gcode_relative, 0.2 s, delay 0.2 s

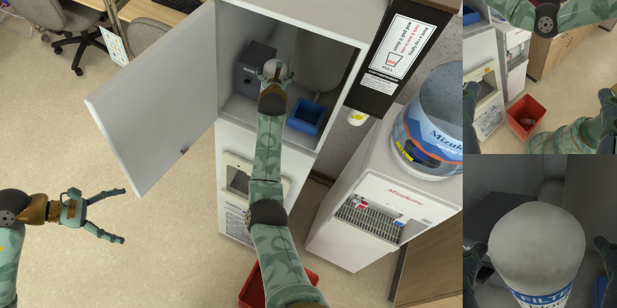R 625 -374 1350, 84 -43 -34, -45 -89 0, 79, tips 0 -45 96, 0 45 97. L 325 60 1421, -19 -90 -39, -98 16 11, 83, tips 0 50 96, 0 -49 97. Camera 61 -53 2021, 47 -17 -87, -31 -95 2

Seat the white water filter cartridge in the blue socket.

T1 G91 G1 X0.0 Y0.0 Z0.0 A0.0 B0.0 C0.0 S68.4
T1 M100 (thumb) 0.0 5.9 0.0
T1 M100 (index) 0.0 -5.1 0.1
